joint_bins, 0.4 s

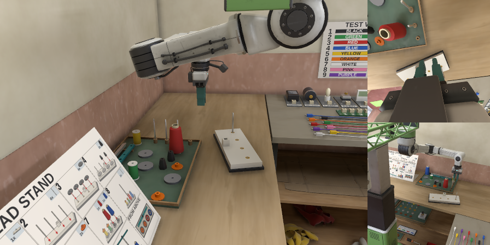R joints 6 75 90 94 -75 -91 -101, 597 -394 178, 0 0 -100, 2 -100 0, 20. Torso joints 559. Base. Camera 426 712 548, 20 -90 -38, -98 -20 -4

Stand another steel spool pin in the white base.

107 126 128 110 130 133 166 54 128 128 128 128
